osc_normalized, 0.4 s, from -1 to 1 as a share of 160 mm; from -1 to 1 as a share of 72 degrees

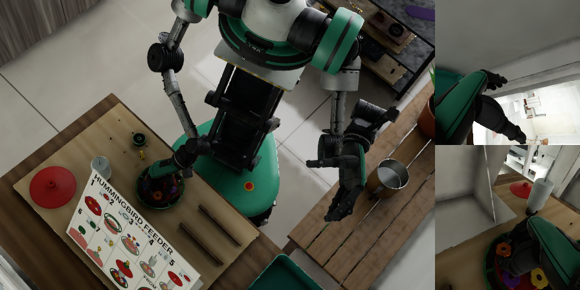R 513 -84 71, 44 17 -88, 37 -93 1, 15, tips 15 25 124, 15 67 125, 6 43 74, -10 40 65, -22 39 59. L 530 322 673, 83 -55 10, -55 -78 31, 96, tips 15 12 123, 21 -106 124, 4 -106 125, -13 -107 122, -28 -104 102. Base. Camera 1011 224 1628, -43 -13 -89, -47 88 10

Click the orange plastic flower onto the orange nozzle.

[0.002, -0.002, 0.022, -0.006, -0.003, -0.007, 1.00, 0.003, 0.054, -0.014, 0.004, -0.043, -0.014, 0.001, 0.001, -0.023, 0.000, 0.000, -0.018, 0.008, 0.006, -0.019, 0.000, 0.000, 0.000, 0.000, 0.000, 0.000, -1.00, 0.000, 0.000, 0.000, 0.000, 0.000, 0.000, 0.000, 0.000, 0.000, 0.000, 0.000, 0.000, 0.000, 0.000, 0.000, 0.000, 0.000, 0.000]
